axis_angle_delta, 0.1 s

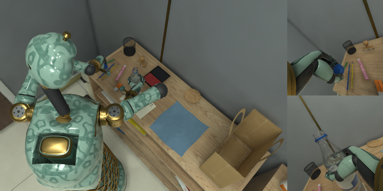R 401 -252 151, 90 35 -26, 37 -93 0, 41, tips 12 13 104, 17 66 105, 2 67 105. L 448 -86 180, 21 -15 -97, -98 -2 -21, 24, tips 12 -20 105, 18 -57 106, 3 -55 105. Camera -321 -291 1242, 49 -1 -87, 2 -100 3

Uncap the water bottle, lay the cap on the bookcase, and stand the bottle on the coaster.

right position: -0.1 -4.6 0.0; rotation: -0.02 -0.01 -1.00 6.5; gripper: 2.7; thumb: 0.4 3.1 -0.8; index: 0.0 -1.8 -0.3; middle: 0.0 -1.2 -0.4
left position: 0.3 -0.2 -4.7; rotation: 0.32 0.15 -0.94 7.7; gripper: 0.9; thumb: 0.3 -1.8 -0.5; index: -0.1 1.4 -0.4; middle: 0.1 0.4 -0.1
